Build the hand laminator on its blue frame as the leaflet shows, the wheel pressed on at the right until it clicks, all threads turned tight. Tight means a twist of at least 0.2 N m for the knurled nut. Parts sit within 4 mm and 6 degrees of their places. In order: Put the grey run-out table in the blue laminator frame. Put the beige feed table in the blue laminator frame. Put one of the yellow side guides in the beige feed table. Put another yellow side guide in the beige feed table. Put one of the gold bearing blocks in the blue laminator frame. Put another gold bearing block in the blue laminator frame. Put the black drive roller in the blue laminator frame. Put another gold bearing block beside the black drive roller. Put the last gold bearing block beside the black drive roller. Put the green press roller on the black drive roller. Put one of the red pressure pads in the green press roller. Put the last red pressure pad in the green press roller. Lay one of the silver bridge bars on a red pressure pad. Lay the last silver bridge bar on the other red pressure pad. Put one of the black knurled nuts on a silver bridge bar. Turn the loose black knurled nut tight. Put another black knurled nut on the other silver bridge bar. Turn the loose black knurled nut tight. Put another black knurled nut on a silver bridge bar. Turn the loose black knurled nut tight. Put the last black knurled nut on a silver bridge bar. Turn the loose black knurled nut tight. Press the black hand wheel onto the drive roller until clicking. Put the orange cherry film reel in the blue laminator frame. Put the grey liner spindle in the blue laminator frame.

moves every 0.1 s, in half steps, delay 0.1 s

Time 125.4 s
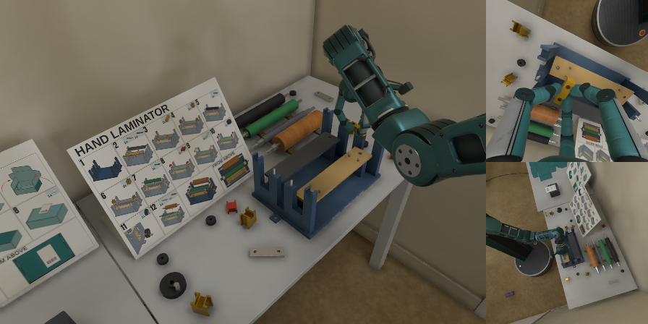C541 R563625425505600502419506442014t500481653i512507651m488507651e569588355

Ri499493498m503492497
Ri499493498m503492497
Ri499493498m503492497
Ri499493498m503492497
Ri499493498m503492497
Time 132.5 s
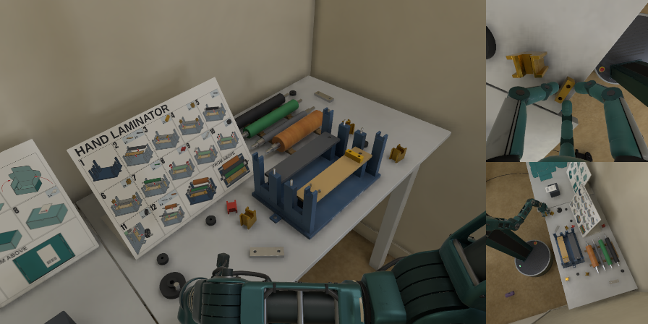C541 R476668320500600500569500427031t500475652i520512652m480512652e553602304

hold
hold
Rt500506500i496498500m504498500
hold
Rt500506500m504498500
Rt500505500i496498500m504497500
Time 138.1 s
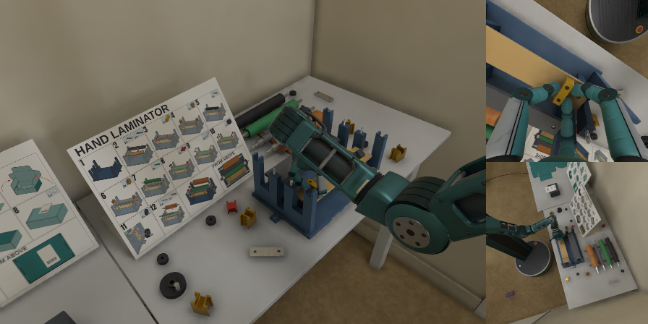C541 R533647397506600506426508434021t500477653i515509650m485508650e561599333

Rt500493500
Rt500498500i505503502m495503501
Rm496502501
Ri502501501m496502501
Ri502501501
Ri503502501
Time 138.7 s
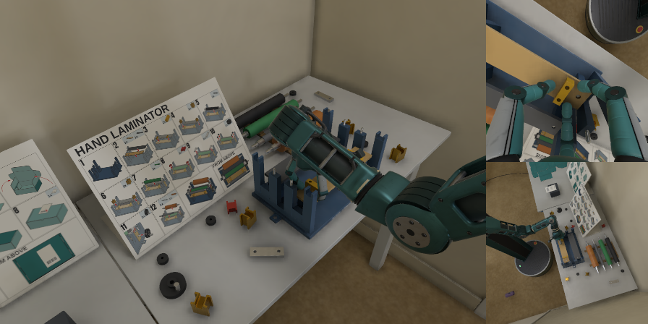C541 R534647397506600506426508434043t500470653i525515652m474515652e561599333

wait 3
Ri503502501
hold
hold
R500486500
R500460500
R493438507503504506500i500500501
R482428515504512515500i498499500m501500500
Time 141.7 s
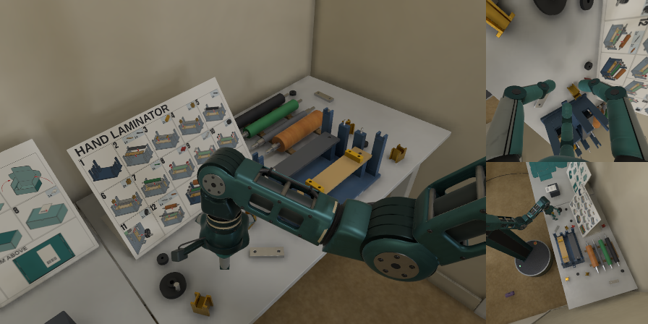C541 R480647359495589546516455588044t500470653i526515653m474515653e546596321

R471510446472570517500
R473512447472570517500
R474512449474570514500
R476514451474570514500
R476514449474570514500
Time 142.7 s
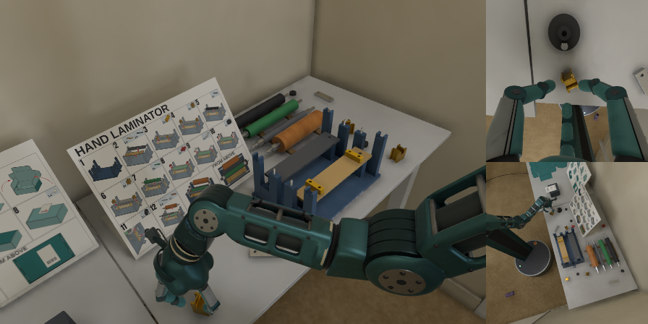C541 R467656333500600501597499525044t500470653i526515653m474515653e546597316

R500502498
hold
hold
Rt500511500i509505500m509495500
hold
Rt500509500
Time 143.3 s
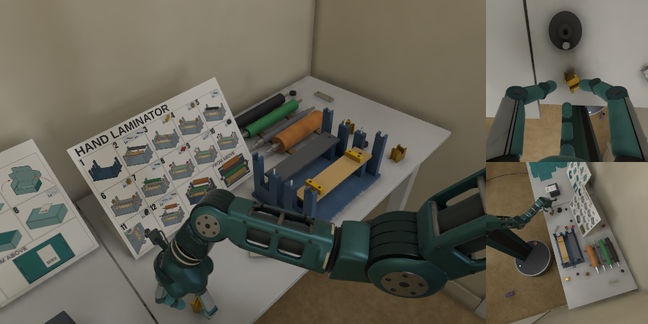C541 R467656333500600500597500524039t500477653i531518653m479512653e547598316

hold
hold
hold
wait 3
R502520500500502498500
R502540502
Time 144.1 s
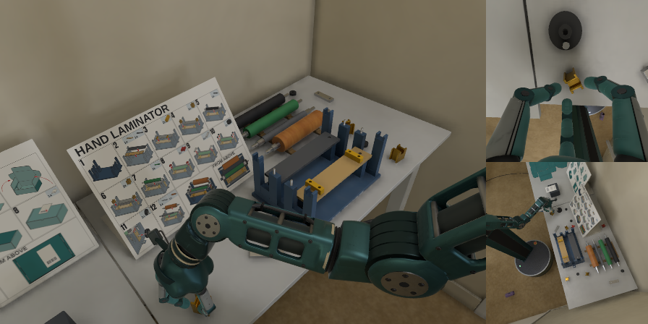C541 R467657333500600500597500523037t500480653i535520653m483510653e546597316

R502546502
R500540502
R502526500
hold
hold
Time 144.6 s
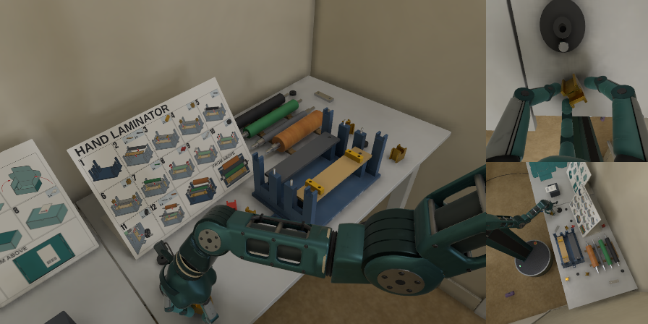C541 R467666333501600500597499523037t500480653i535520653m483510653e546597317

hold
Rt500504500i491495500m504498500
Ri487493500
Rt500503500
Ri492496499
Ri489494497
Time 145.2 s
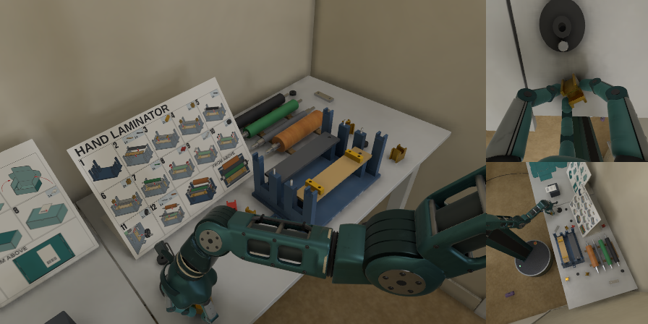C541 R467666333501600500597499523026t500483653i527516654m485508653e546597317

Rt500502499i485491495m502499499
Ri481489493
Rt500503498i480489491m503498498
Rt500504498m504497497
Rt500505498i480489491m505497497
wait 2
R508476515498504500500
R519454533496508503500
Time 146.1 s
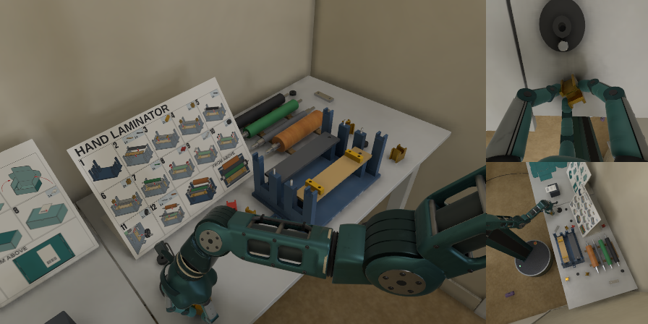C541 R468664334501600500598499522025t500483653i525514654m485508652e547598317

R536444561497512505500
R555446580495518505500
R563444591495520507500
R563446593497520507500
R563446593497522507500
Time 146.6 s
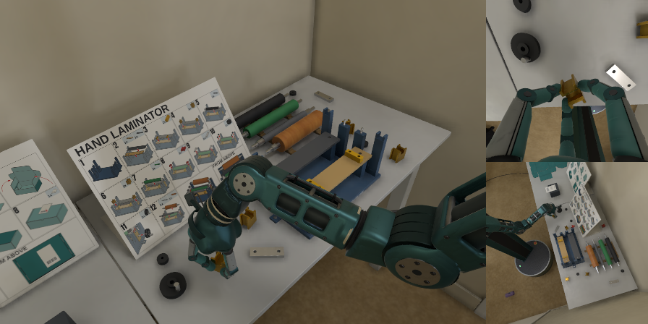C541 R482650355494600496600506507025t500483653i525515654m485508652e558602323

R563446591497522509500
R565448591499522508500
R567448589499522508500
R569446588500522510500
R569446588500522510500
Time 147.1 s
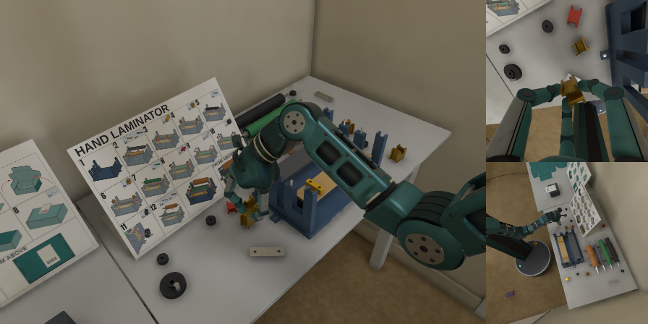C541 R499635379484599497598515486025t500483653i525515654m485508652e566602330

R568452582502522510500
R564460575501520508500
R551486557501516506500
R534510535501510504500
R516516514
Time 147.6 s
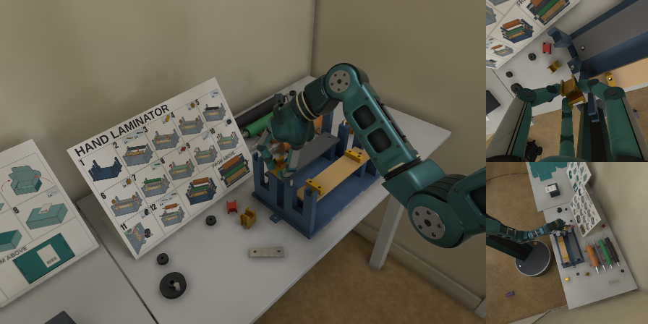C541 R514629396477597500593522470025t500483653i525515654m485508652e572601336

hold
hold
hold
hold
R500504500502502500500
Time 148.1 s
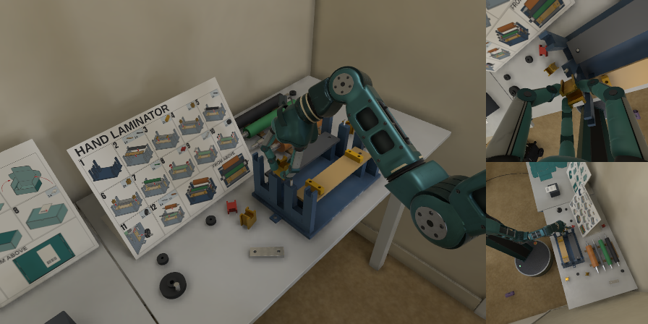C541 R515630396477597500593522470025t500483653i525515654m485508652e572602336

R502508500504502499500
R502510500
R500510500
R500510500
R500508498
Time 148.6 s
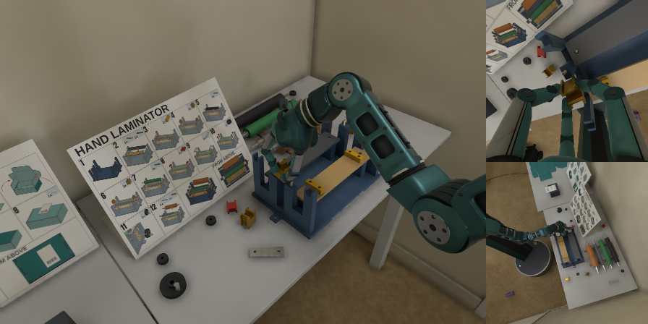C541 R515633397477597502593522470025t500483653i525515654m485508652e573602335

R500504498
R499500496
R499500496
R501502496
R500504498501500496500
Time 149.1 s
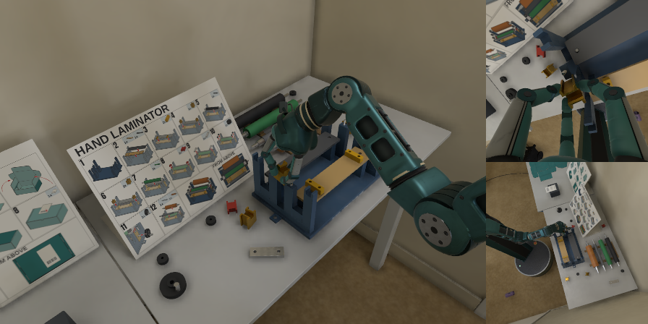C541 R515634396477597502593523470025t500483653i525515654m485508652e573603334

R498506498503502491500
hold
hold
hold
R496504501498500484500
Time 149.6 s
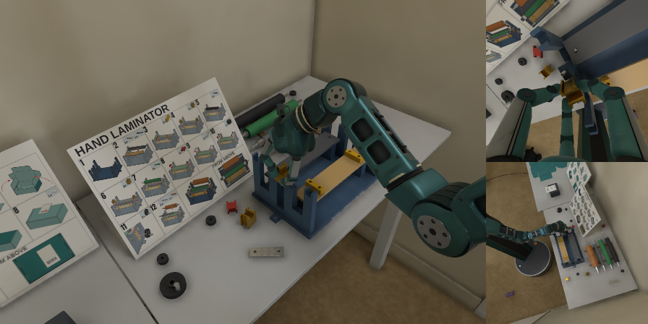C541 R515635396481598504593519469025t500483653i525515654m485508652e572603333

R490510502495500470500
R488514502495502470500
R492516501499502478500
R496520501
R500526500500500498500
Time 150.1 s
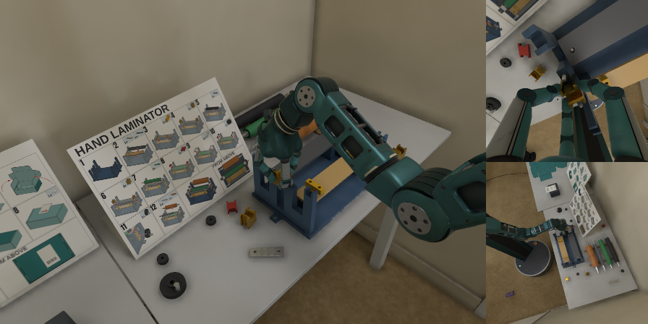C541 R513640396501600501595499468025t500484653i525515654m485508652e565599338

R502536500500500500500
R502544500
R500552500
R500554500
R500552500
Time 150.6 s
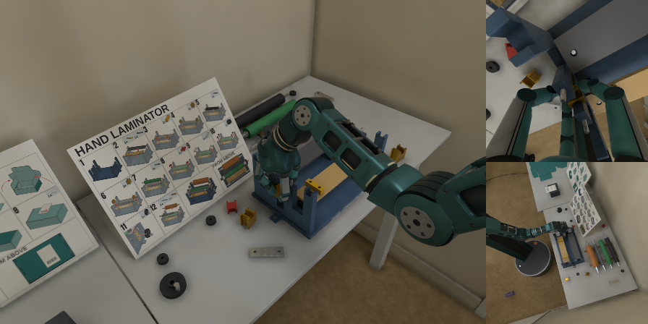C541 R513652396502600500595498468025t500484653i525515654m485508652e566600336

R500546500
R500526500
R500508500
hold
hold
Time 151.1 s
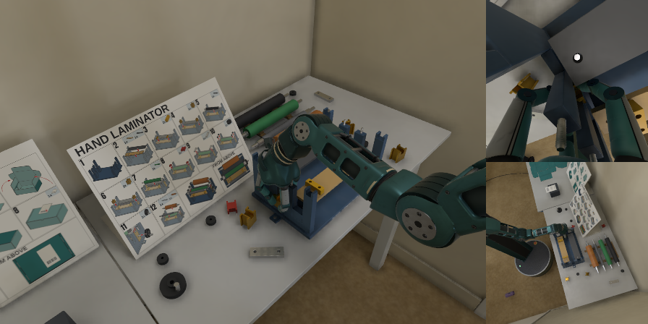C541 R513659396501600501595499468025t500484653i525515654m485508652e566600336

Rt500493500i513507500m497502500
Rt500490500m495503500
Rt500487499i513508499m494503500
Rt500495500i509505500m497502501
Rt500503500i501501499m501500500
Rt500507501i498499500
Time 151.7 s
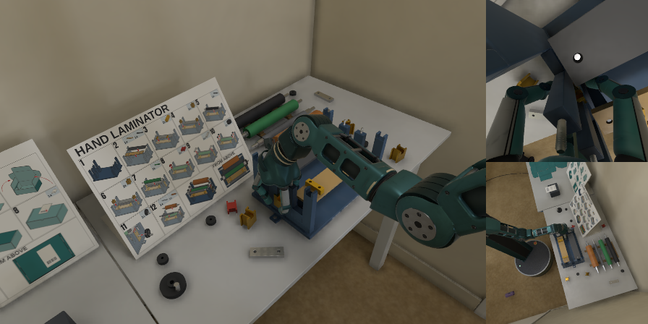C541 R513659396502600501595499468046t500473652i539522653m480511653e566600336

R500500500t500506501i496498500
Rt500504500
hold
hold
R500474500i500500499
